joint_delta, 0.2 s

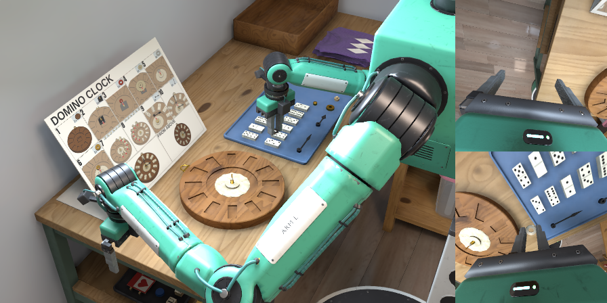R joints 16 23 -30 106 29 -107 57, 490 -196 103, 0 0 -100, -36 -93 0, 21. L joints 26 42 -28 89 48 -95 20, 575 401 122, 0 0 -100, 0 -100 0, 110. Torso joints 775. Base. Camera -80 1058 1155, 39 -66 -64, -87 -49 -2

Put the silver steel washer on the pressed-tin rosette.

R533428454462460489534490 B500500500
